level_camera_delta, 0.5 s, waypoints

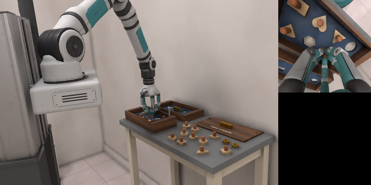R 29 413 1259, 0 100 0, -24 0 97, 12, tips 0 -14 147, 14 -4 147, 8 12 147, -8 11 147, -13 -4 147. Base. Camera 463, -2 24 97, 100 8 0

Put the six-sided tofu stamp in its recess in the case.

R502477498500500500515t500492500i506497500m505506500r496506500l492497500 B500500500
